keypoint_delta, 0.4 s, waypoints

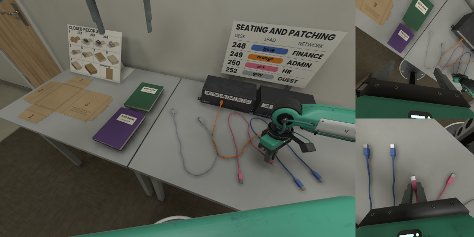R 348 521 260, 12 97 -23, -87 -1 -49, 13. L -135 129 428, 0 100 0, 99 0 12, 110. Base. Camera 582, 0 75 66, 100 0 0

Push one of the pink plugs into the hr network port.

R508501538506499535549500530 L500500500500500500500500500 B500500500
